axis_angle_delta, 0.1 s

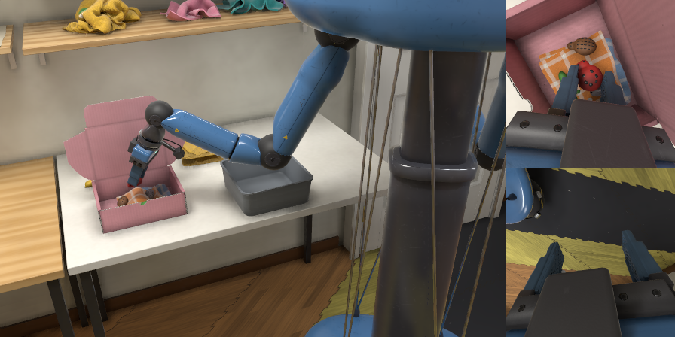R 497 -192 743, 0 0 -100, 100 0 0, 81. L 49 769 880, 2 43 -90, 100 -4 0, 33. Base. Camera -1123 187 1584, 86 17 -48, 18 -98 -3

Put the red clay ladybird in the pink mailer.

right rotation: -0.25 -0.96 -0.09 0.1
left position: 0.0 0.1 -0.3; rotation: 0.23 0.21 0.95 1.6; gripper: 3.1
